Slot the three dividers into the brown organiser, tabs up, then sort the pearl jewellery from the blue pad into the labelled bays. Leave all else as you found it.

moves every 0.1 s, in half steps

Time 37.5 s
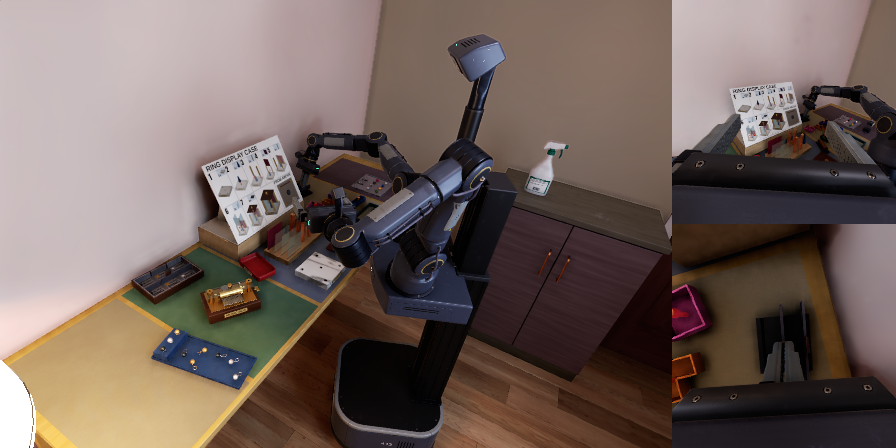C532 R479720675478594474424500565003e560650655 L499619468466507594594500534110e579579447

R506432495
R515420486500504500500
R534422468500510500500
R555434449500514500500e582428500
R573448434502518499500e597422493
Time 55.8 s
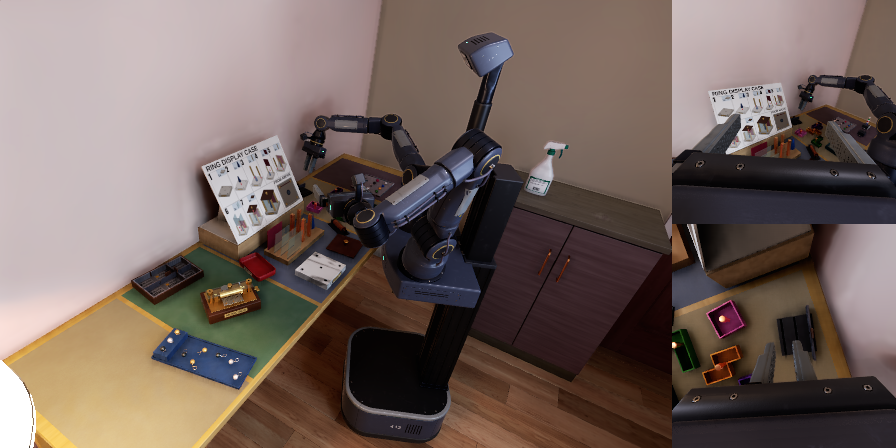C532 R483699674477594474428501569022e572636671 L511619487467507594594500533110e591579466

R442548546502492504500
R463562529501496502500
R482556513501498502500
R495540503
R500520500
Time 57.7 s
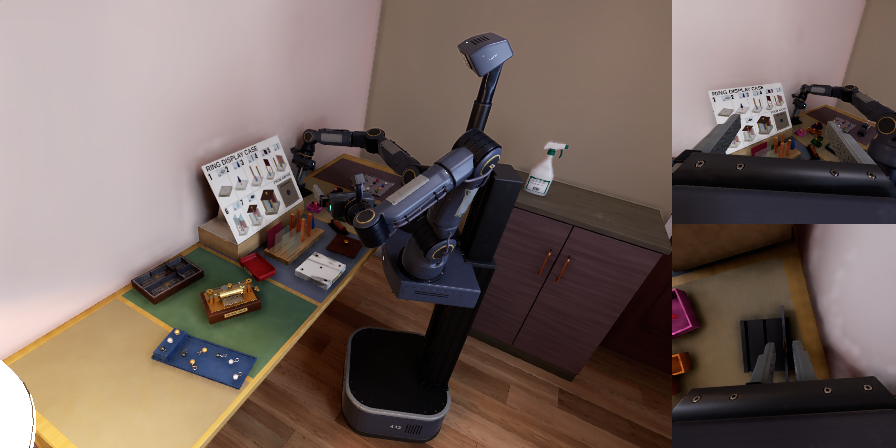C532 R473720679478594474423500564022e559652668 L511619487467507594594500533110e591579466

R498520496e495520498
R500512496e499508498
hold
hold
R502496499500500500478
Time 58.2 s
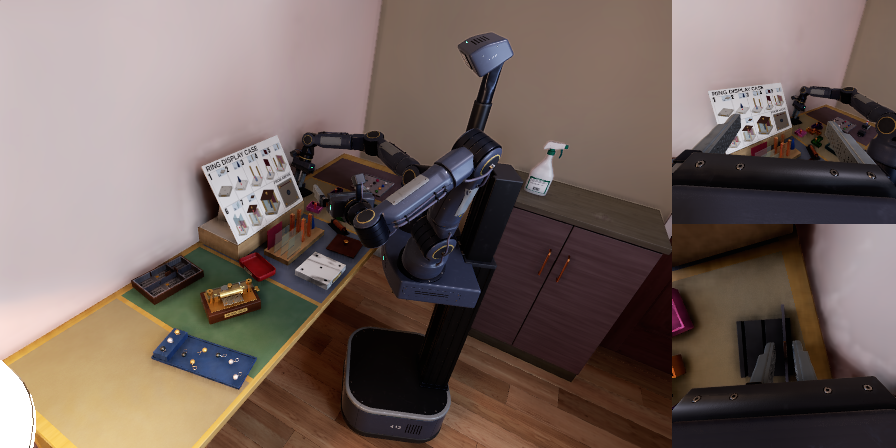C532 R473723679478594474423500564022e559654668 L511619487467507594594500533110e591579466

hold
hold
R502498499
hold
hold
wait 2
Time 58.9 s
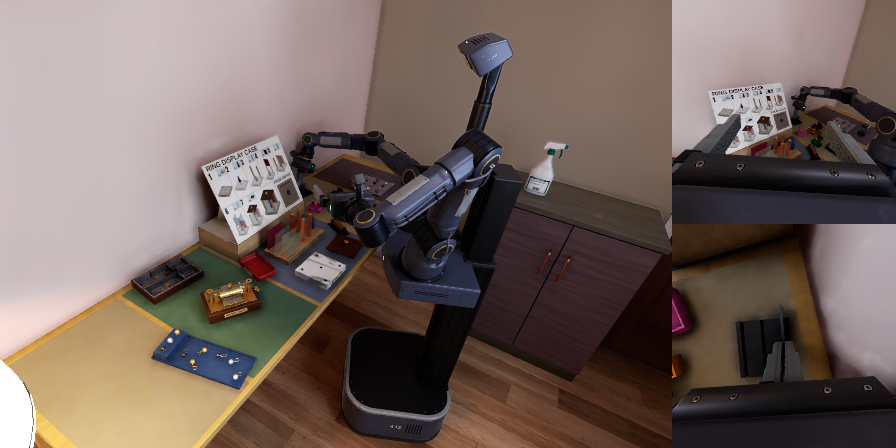C532 R473723679479594474423500564003e558654668 L511619487467507594594500533110e591579466

R502480499
R505458497
R514436491
R527424483500502500500
R544424468500506500500
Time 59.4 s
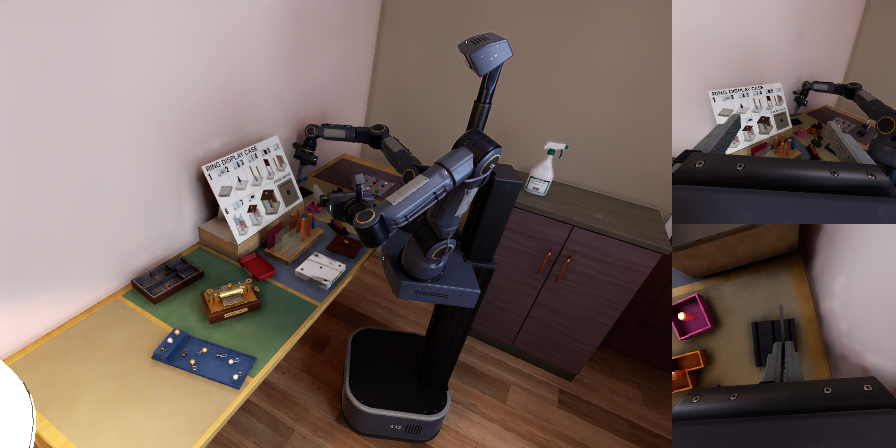C532 R476709677478594474424500565003e563646670 L511619487467507594594500533110e591579466

R559430452500510500500
R572440441499514498500e585428510
R578446431499522498500e589424501
R580456426501530497500e586418490
R577462425501534497500
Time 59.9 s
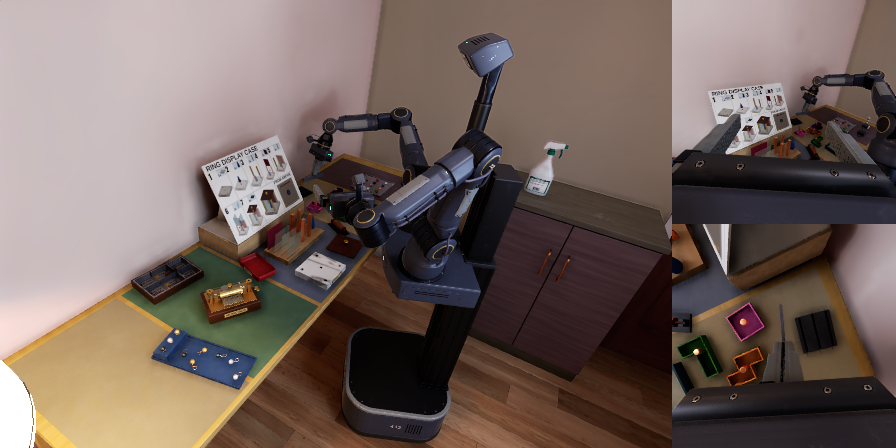C532 R495696661475595480437500578003e584626671 L511619487467507594594500533110e591579466

R578462423500538500500
R578464423498538501500
R578464423498538501500
R575464424498538501500e557404419
R571466430498536501500e553408408
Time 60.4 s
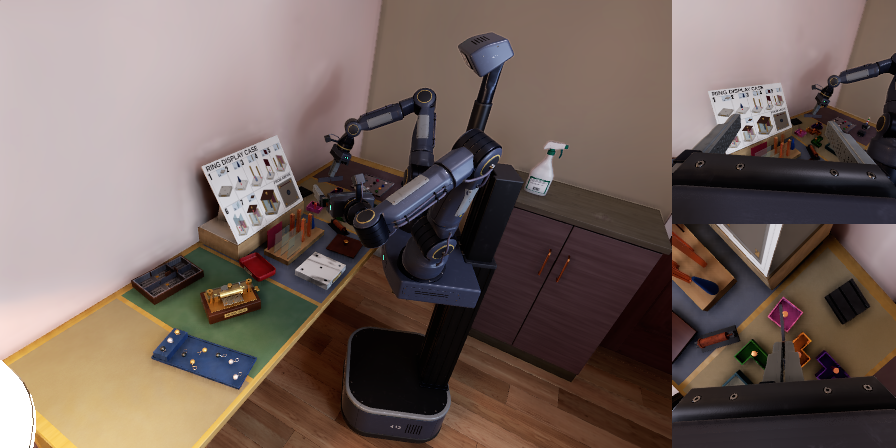C532 R514687642469594490467499594003e602601656 L511619487467507594594500533110e591579466

R564470438498530501500e544420403
R550478452498524501500e534440417
R535484466498516501500
R518492482498508501500
hold
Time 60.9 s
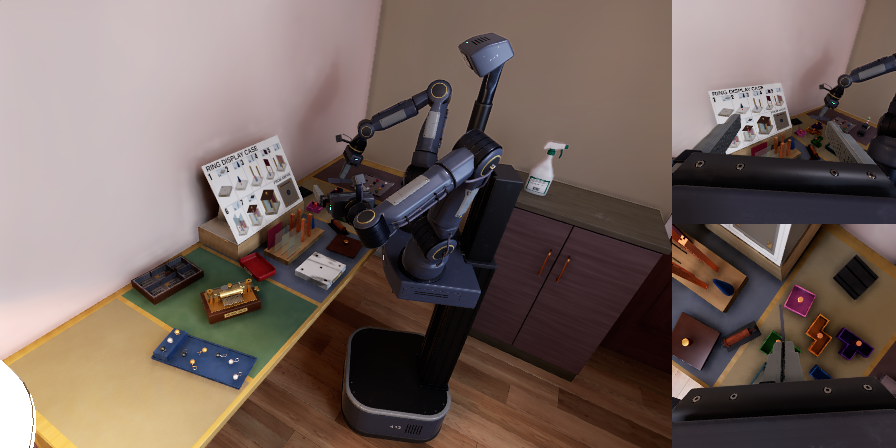C532 R523683632467594494483500598003e610587638 L511619486467507594594500533110e591579466

R502498499
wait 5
R501500502
hold
hold
R502500499
hold
B500501500
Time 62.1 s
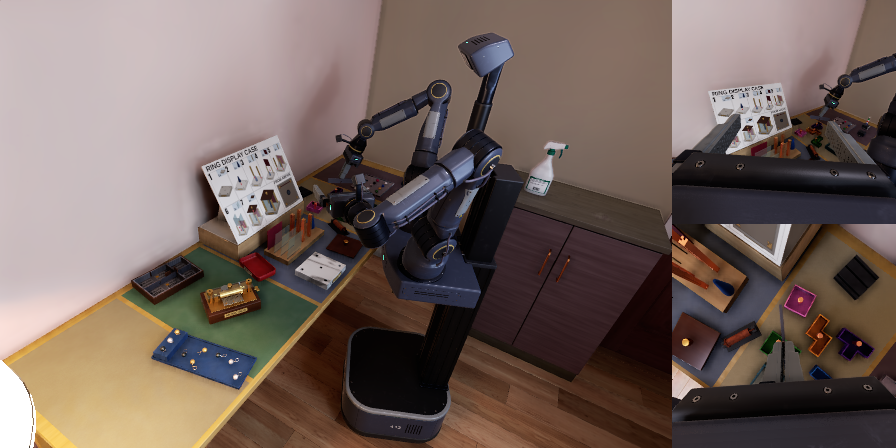C532 R523683633467594494482500598003e610587638 L511619487467507594594500533110e591579466

B502505500
B505512500
B509519500
B512526500
B515533500
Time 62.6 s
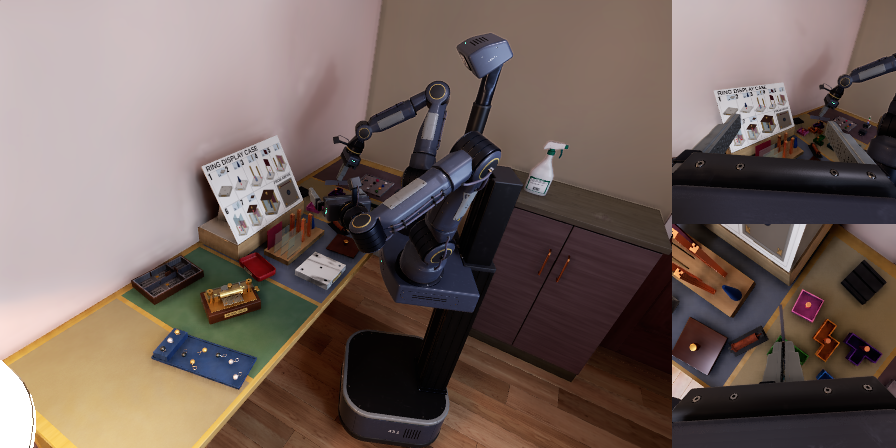C532 R520683626467594494482500598003e606587632 L508619480467507594594500533110e587579459

B518540500
B520546501
B522550501
B525556501
B526559500
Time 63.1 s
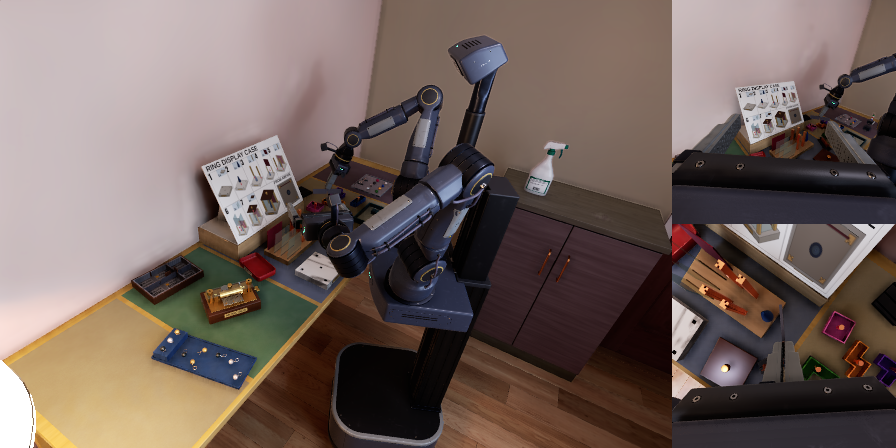C532 R507683603467594494482500598003e593587608 L495619457467507594594500534110e575579436

B528563500
B529565500
B531568501
B530568501
B532571500
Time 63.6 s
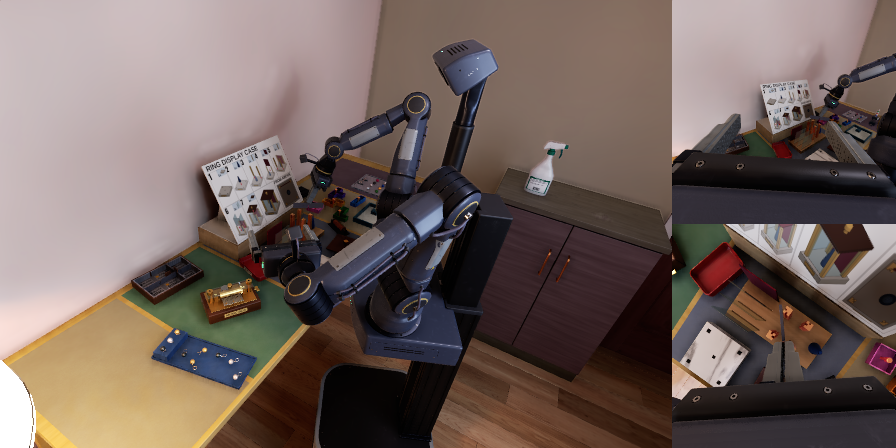C532 R489683570467594494482500598003e576587576 L478619424466507594594500534110e557579404

B531571500
B530568501
B529566501
B529564500
B527561500
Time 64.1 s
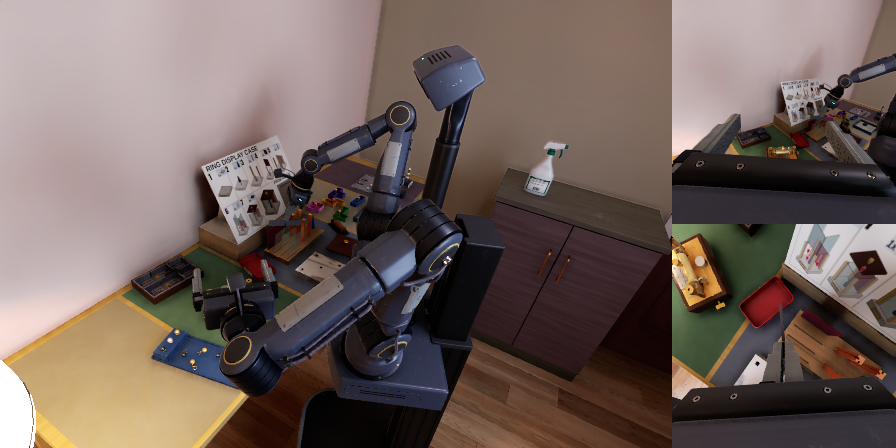C532 R471683536467594494482500598003e557587542 L460619390466507594594500534110e539579370

B525556501
B523553501
B520546500
B518541500
B516534500
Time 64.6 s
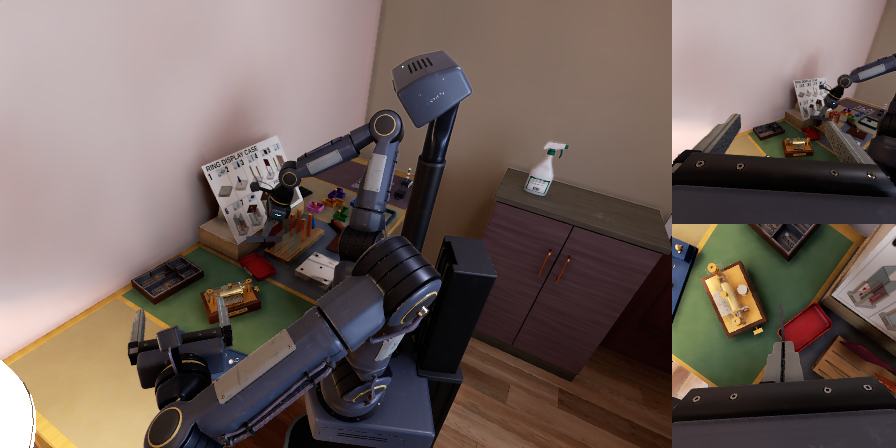C532 R458683513467594494482500598003e544587517 L447619366466507594594500534110e526579345

B513528500
B509521500
B506513500
B503506500
hold
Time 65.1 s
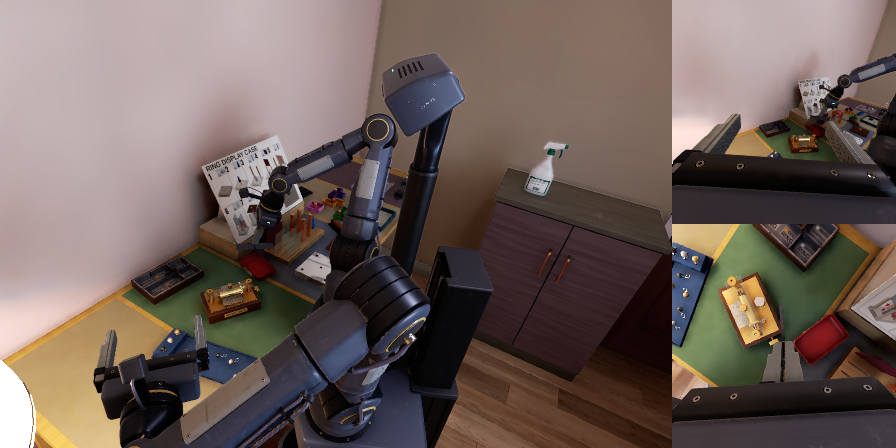C532 R452683502467594494482500598003e539587508 L441619355466507594594500534110e521579336

hold
hold
hold
R487502486500506500500
R474504475499512498500
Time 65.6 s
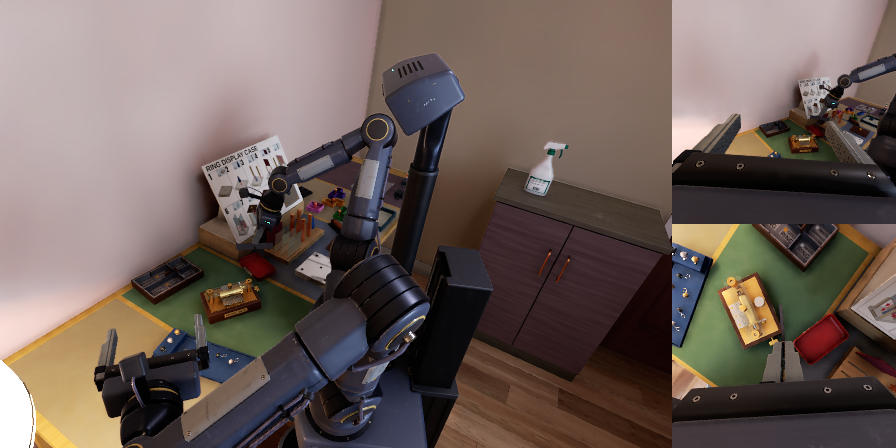C532 R452684501467594494483501599003e537587507 L441619356466507594594500534110e521579336

R465502468502516499500e451488486
R465502468502518499500e460506515
R465504468500518500500e461520534
R464504466500516500500e458526542
R453506463500520500500e440538551
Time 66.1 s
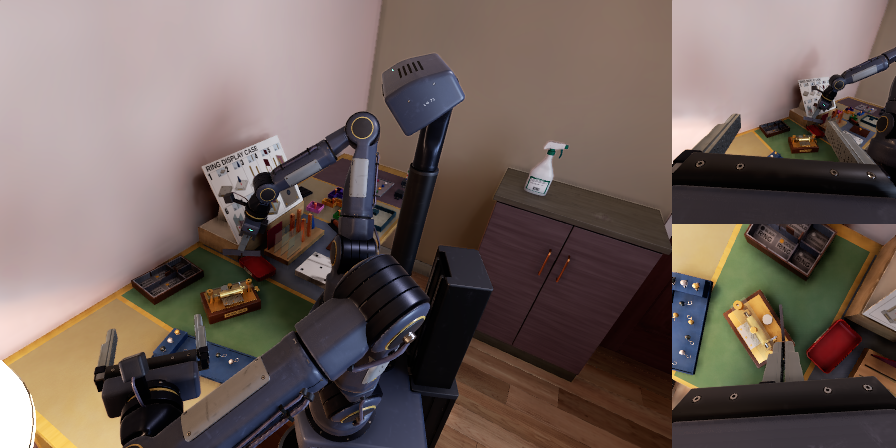C532 R442685493467595499498500600003e526588511 L441619356466507594594500534110e521579336

R437510457500528500500e413544546
R418514455501534502500e388548534
R404520457503536501500
R397524470502536504500
R391530486502534504500
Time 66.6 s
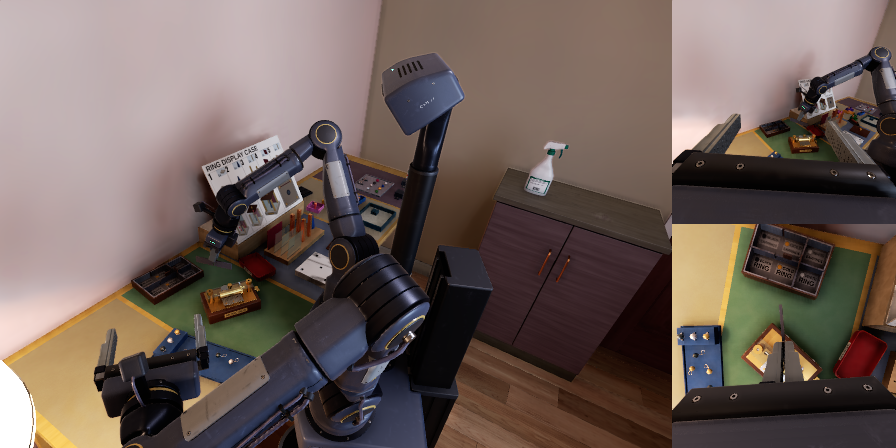C532 R421690483469594509526499597003e498601518 L441619356466507594594500534110e521579336

R391532504502532504500e395560490
R393534518500528504500e409564491
R397534530500526504500e421564489
R397534536501524506500
R397534536501522506500
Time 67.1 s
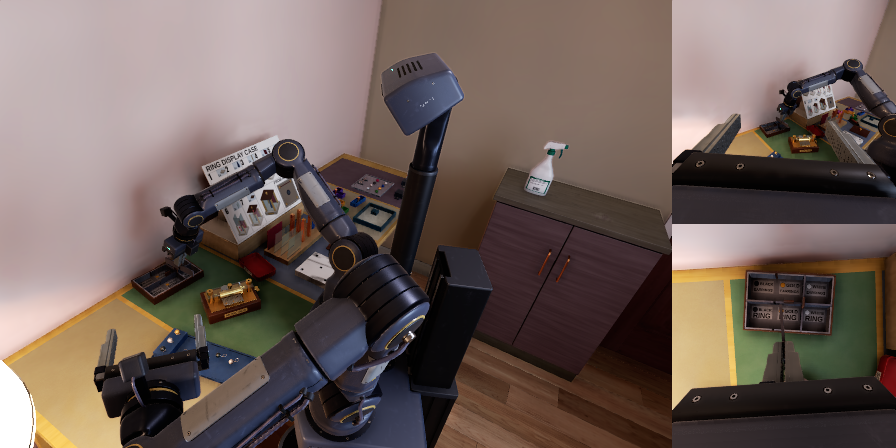C532 R393699488470594518549499587003e475616514 L441619356466507594594500534110e521579336

R404536535501520506500
R419542530500516504500
R448550521500510504500e460558486
R475552512499506503500
R492542506499502503500
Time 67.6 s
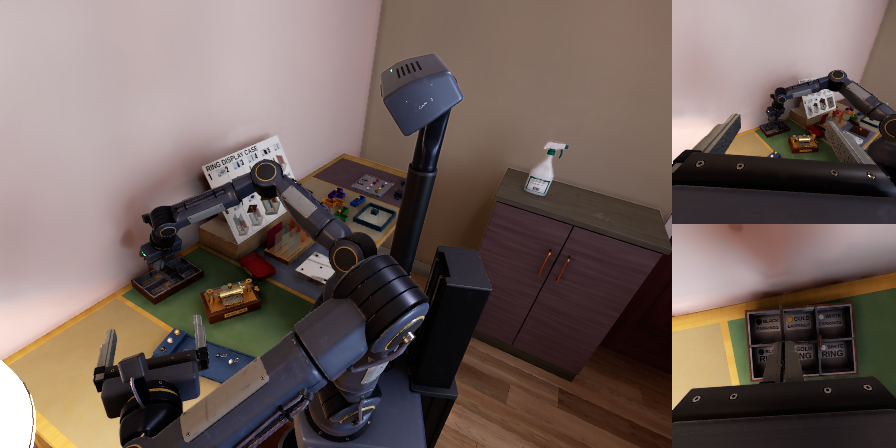C532 R377710494470593523559499581003e462631509 L441619356466507594594500534110e521579336

R499526503
R502514499
hold
hold
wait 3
R503496501
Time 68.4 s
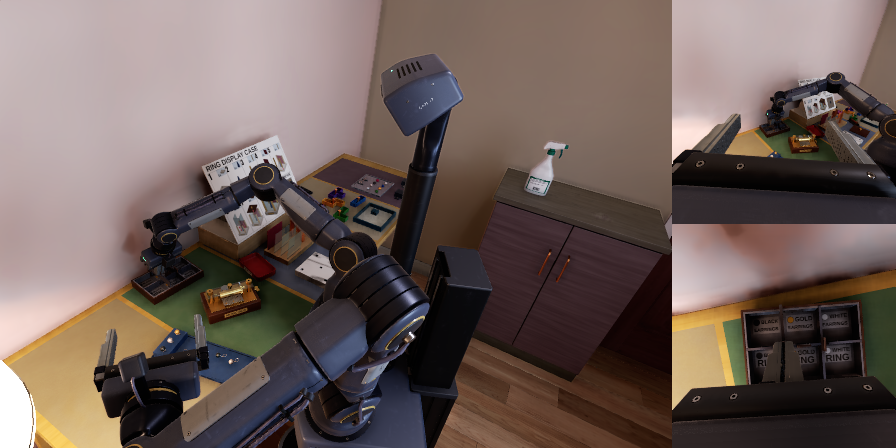C532 R376715494470593523559500580003e461633509 L441619356466507594594500534110e521579336

hold
hold
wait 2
R501500497
R501502497
R502504499
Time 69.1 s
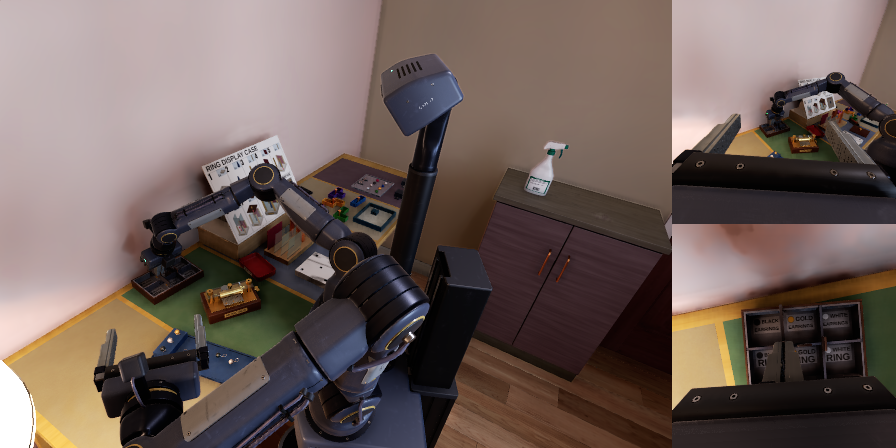C532 R376715494470593523559500580003e461633509 L441619356466507594594500534110e521579336

R503506501
R503506501
R502504499
R504504498
R504506498
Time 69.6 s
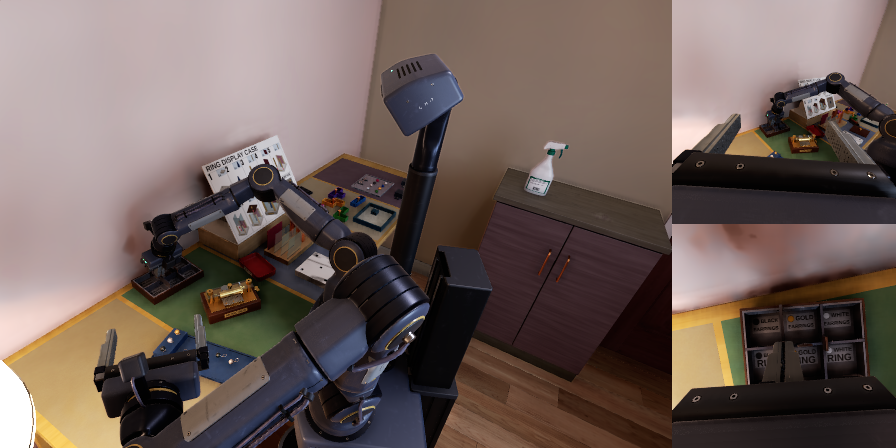C532 R376717494470593523559500580003e461633509 L441619356466507594594500534110e521579336

R503510501
R503512501499500498500
R501516502497500495500
R500518500496500495500
R503520501496500495500
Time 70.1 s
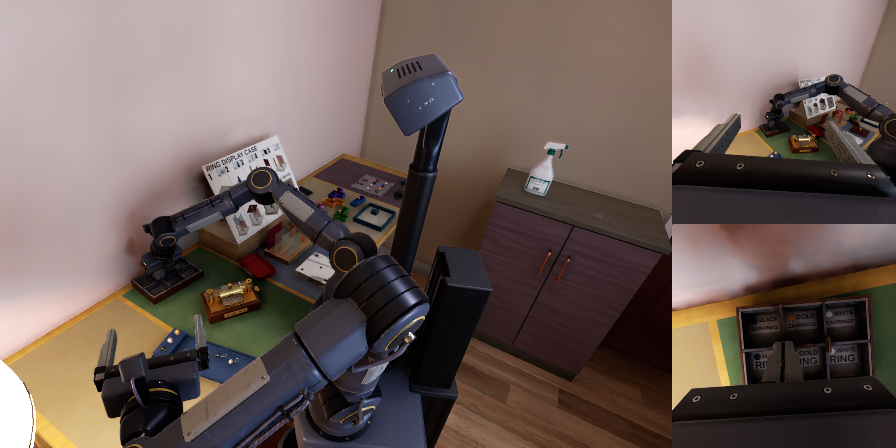C532 R376720494472594521559500580003e460636508 L441619356466507594594500534110e521579336

R503518501
R503516501
R503510501
R503506501
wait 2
R503502501500500500510
R503496501
